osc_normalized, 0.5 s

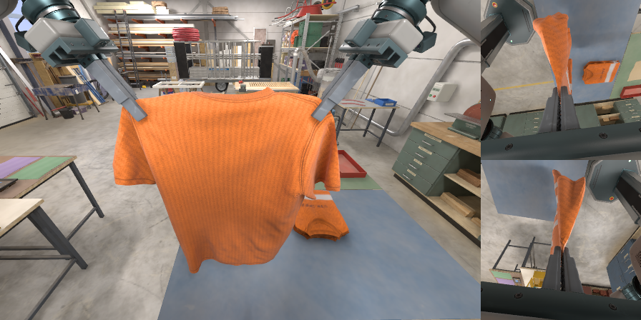R 529 -165 1561, 0 50 -87, -100 -1 0, 3. L 527 212 1561, 1 -50 -87, 100 1 0, 3. Base. Head 0 31. Camera 148 0 1679, 85 0 -53, 0 -100 0

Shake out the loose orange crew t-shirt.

[-0.402, 0.015, 0.002, 0.000, 0.000, 0.000, 0.95, -0.404, 0.018, -0.002, 0.000, 0.000, 0.000, 1.00, 0.000, 0.000, 0.000, 0.000, 0.000]
